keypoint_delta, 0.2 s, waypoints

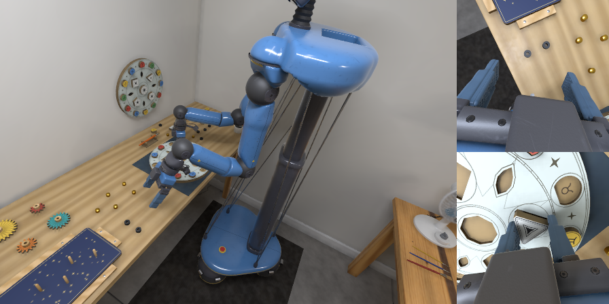R -162 838 1092, 0 100 0, -28 0 96, 42. L -188 693 586, -47 85 -24, -45 0 89, 94. Base. Camera 880, 9 61 79, 99 -15 0

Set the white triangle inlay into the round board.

R501506500496500512503500488 L500500499501500502499500502 B500500500
